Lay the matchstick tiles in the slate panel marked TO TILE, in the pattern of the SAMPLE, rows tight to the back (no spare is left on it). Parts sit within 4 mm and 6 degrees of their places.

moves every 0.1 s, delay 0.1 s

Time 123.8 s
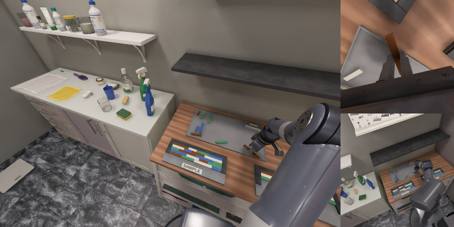C543 R618664344496600506416500447015e584549290

R525502450500479500500
R524503450500479500500
R524504449500479500500
R524505450500480499500
R522507455499481499500
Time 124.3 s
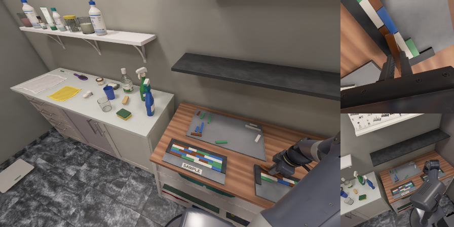C543 R632666317493600505442500418015e592546278

R519507461499484500500
R511504477500491500500
R503501492
R500500500499499499500
hold
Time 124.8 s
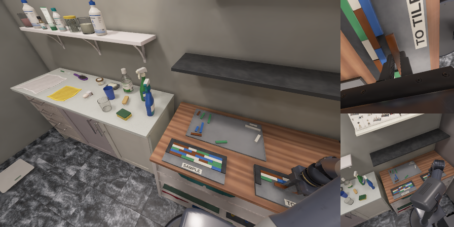C543 R640669301493600504462501408015e597546271

R500499500500500500500
hold
R499500500
R499505500
R499509500
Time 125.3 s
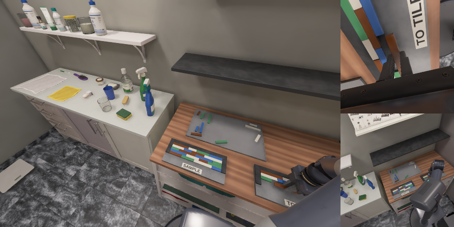C543 R640669302494600503462500407015e597546271

R500509500
R500507501
R500503502501500500500
R501500502
hold
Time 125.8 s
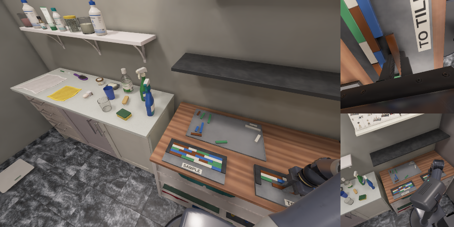C543 R640673302494600503462501407015e599548273

R500500501
hold
hold
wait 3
R498500500
hold
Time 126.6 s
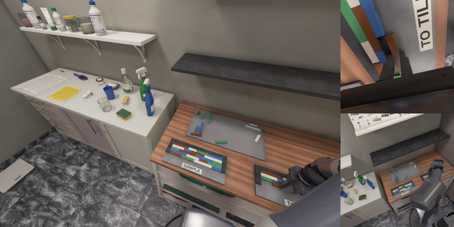C543 R640673303494600504462501407015e599549273

hold
hold
R500500500500500500510
R500500500500500500507
hold
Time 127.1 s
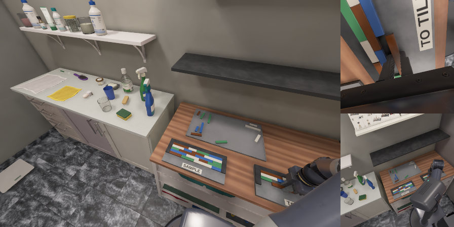C543 R640673303494600503462501407020e599548273

hold
R499496499
R498491499
R495490492501500500500
R490495478
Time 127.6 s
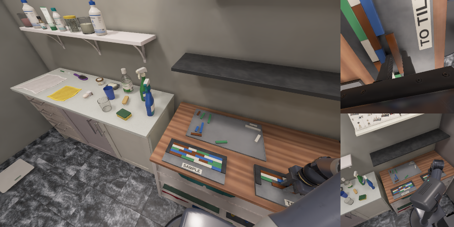C543 R640672303494600504462501407022e598548273

R490502475
R495507487
R500508502
R505504513
R505501514
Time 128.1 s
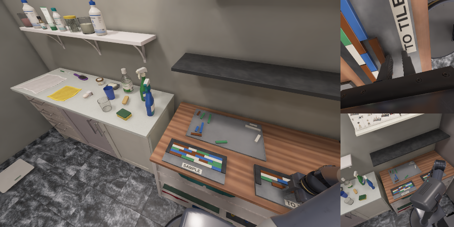C543 R637673296494600504462502407022e598546269

R503500508
R500500502
hold
hold
R497494494
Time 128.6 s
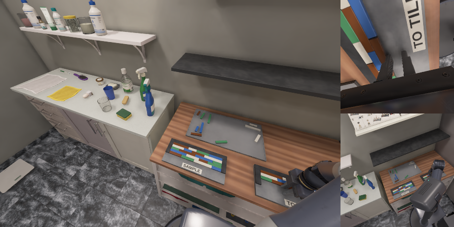C543 R638673300494600504462501407022e598547271

R493489491500499500500
R487489508499495498500
R481492530498490496500
R476494543498487495500
R473494548499486494500
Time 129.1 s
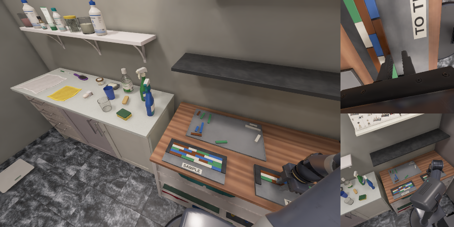C543 R632669306497600502472501404022e593544273

R473495548499486494500
R473495548500485495500
R473496549500485495500
R474496548500486494500
R474496548501486494500
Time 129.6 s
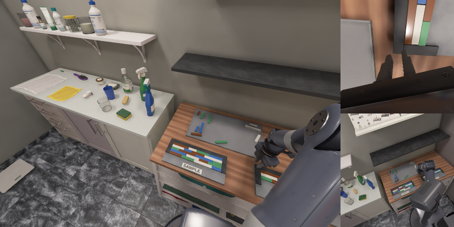C543 R617666333508600501499501400022e581544285

R473497548501485495500
R473498548501485495500
R473498548502485494500
R474498547502486494500
R474497548502486495500
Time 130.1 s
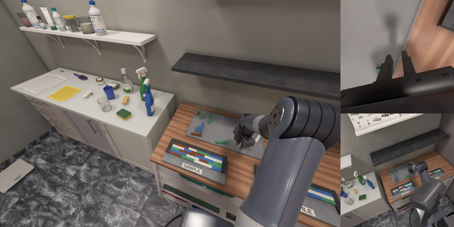C543 R603665359518598506527501404022e571549297

R474498548503485495500
R474499547503485495500
R474499547503486495500
R474499548503485495500
R474500548504485495500
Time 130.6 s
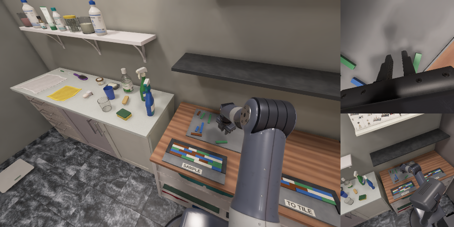C543 R588665385525596516552501414022e562557308

R474500548505485495500
R473500548505485495500
R473500548504485496500
R474501546505486496500
R475501547505486496500
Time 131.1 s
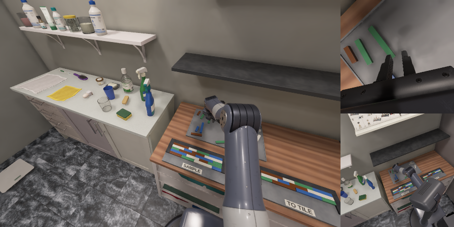C543 R574665412527592529574500432022e554569319

R476502544505487497500
R480503537505488498500
R489501521503493499500
R496499507
R500498500501499500500
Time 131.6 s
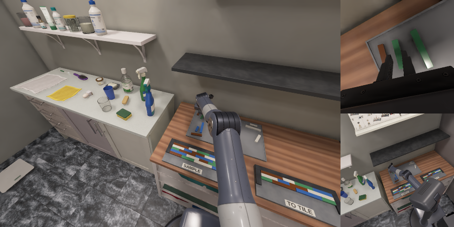C543 R564667430524588540585501447022e549585327

hold
hold
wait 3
R502498498
hold
hold
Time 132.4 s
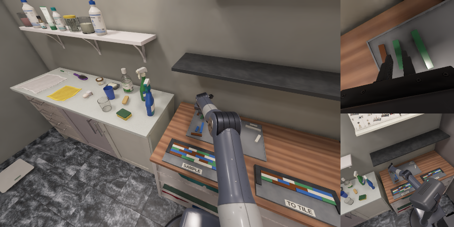C543 R564666430524588541585501448022e549584327

R500499499
hold
R500504499
R500512499500501500500
R501516499
R501514499500500500500
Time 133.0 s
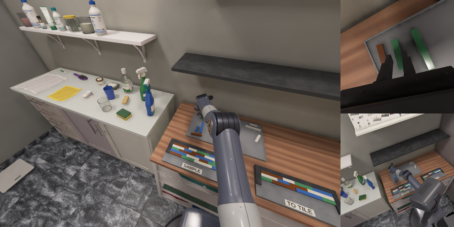C543 R564670430524588540585501447022e549586327

R501510498
R500504499
R500500499
hold
hold
R501499499500500500478
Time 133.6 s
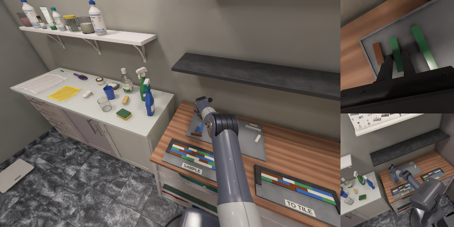C543 R564674430524588540585501447022e549589328

hold
hold
hold
R500494499
R500486499
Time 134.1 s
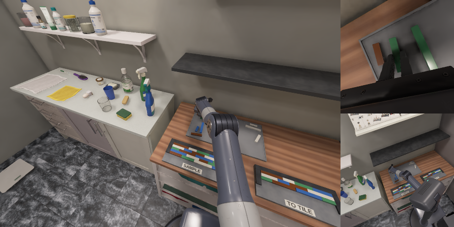C543 R564674430524588540585501447015e549589328

R506483491500502500500
R518488476500506500500
R527492463500510500500
R531493458500511500500
R532495457499511500500
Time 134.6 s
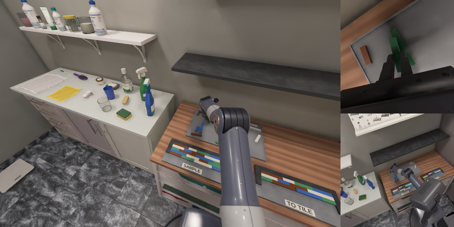C543 R572668419528588538579501439015e552577324

R534496455499512500500
R533496456500512500500
R533495456500512500500
R533496455500512500500
R532497456499512500500
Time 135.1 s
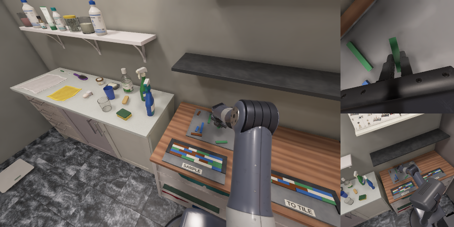C543 R590666396535588531564501423015e559562314

R533497456499512500500
R533497455500513500500
R533497455500512500500
R533498456500512499500
R533498456500512499500
